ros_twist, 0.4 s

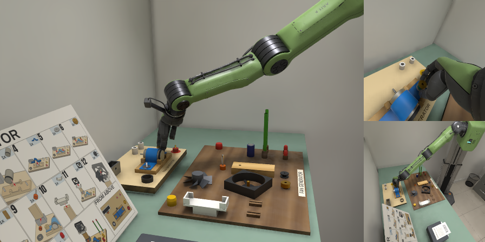R 379 -686 58, 15 -15 -98, -71 -70 -1, 21, tips 12 27 124, 24 66 125, 6 60 123, -10 42 56. Base. Camera 1095 57 428, -71 -65 -27, -67 75 -3

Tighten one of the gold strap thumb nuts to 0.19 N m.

twist: {linear: {x: 0.002, y: -0.005, z: 0.000}, angular: {x: 0.24, y: 0.37, z: 0.64}}
gripper: {position: 0.033}
thumb: {thumb_x: 0.004, thumb_y: -0.003, thumb_z: 0.001}
index: {index_x: 0.000, index_y: 0.005, index_z: 0.001}
middle: {middle_x: 0.000, middle_y: 0.017, middle_z: 0.004}
ring: {ring_x: 0.000, ring_y: -0.003, ring_z: 0.019}
cmd_vel: {linear: {x: 0.000, y: 0.000}, angular: {z: 0.000}}
